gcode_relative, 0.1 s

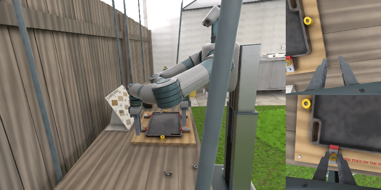R 265 126 863, 0 0 -100, 2 -100 0, 23. L 534 301 889, 0 0 -100, -1 100 0, 34. Base. Camera 300 1203 1372, 20 -94 -27, -98 -19 -8

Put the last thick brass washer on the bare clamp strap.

T1 G91 G1 X0.9 Y0.6 Z-1.9 A0.0 B0.0 C0.0 S14.9
T2 G91 G1 X0.0 Y0.0 Z0.0 A0.0 B0.0 C0.0 S34.1
